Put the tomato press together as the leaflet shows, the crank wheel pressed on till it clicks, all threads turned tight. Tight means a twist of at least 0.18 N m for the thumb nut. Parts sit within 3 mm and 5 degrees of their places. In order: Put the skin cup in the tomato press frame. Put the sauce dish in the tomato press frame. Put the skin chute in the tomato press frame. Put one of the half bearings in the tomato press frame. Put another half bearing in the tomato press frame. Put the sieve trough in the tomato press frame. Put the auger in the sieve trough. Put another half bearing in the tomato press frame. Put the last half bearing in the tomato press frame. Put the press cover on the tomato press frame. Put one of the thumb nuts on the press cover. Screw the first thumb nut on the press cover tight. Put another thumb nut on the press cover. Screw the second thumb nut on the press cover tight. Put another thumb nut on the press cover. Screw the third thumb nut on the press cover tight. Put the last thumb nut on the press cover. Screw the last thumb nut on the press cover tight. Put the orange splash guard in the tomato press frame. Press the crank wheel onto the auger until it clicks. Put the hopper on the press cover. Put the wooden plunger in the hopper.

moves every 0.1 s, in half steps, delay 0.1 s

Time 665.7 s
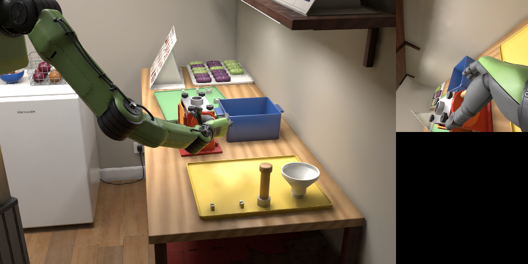C525 R509641598469501595593521530096t516488623i521606624m504606625r488607622e453605500

R523408520491490495500
R544424527489504488500
R561448525489518482500
R570466519488526479500
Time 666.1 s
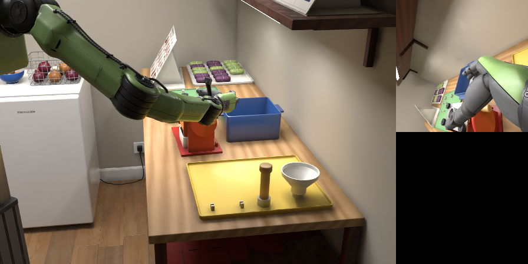C525 R517625602470511595595517528096t516488623i521606624m504606625r488607622e462593499

R574476512488530479500
R573478507488530479500
R573478503487530481500
R571476500487530483500
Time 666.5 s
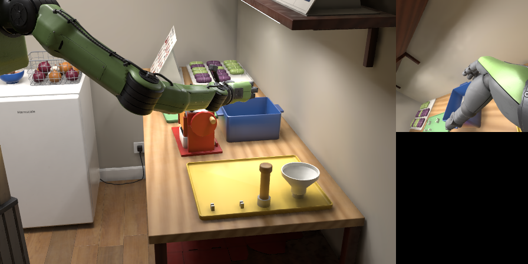C525 R533621604493522597600504506096t516488623i521606624m504606625r488607622e464593504

R569474495486532485500
R568474493485532487500
R565470488485532487500
R564470483485532489500
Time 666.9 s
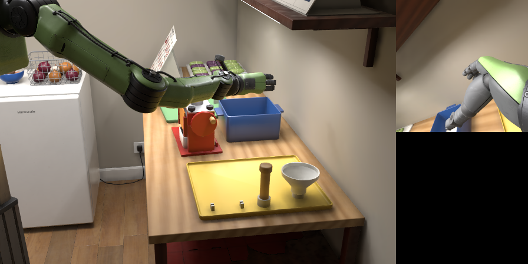C525 R549615602518532593598493483096t516488623i521606624m504606625r488607622e466593509

R561470480482532492500
R556470476481534494500
R551470473482532496500
R551470468482532498500
